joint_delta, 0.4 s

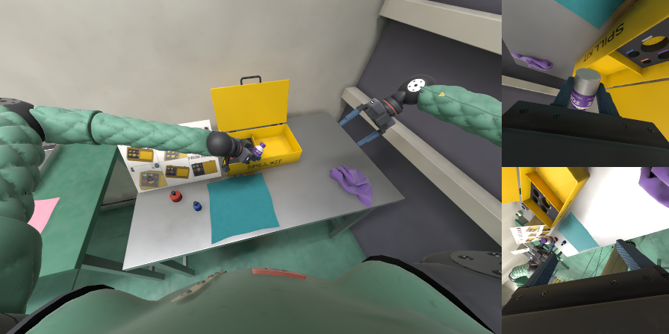R joints 30 83 -33 114 -61 74 -137, 601 -447 319, -3 63 -78, -36 -73 -58, 110. L joints 84 37 -108 126 -143 40 -128, 622 -71 210, 36 -62 -70, 87 50 0, 41. Torso joints 801. Base. Head -5 52. Camera 137 -12 752, 61 -5 -79, -9 -100 0

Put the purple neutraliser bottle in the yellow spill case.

R594423403482504508503500 L500500500501499500500493 B500500500
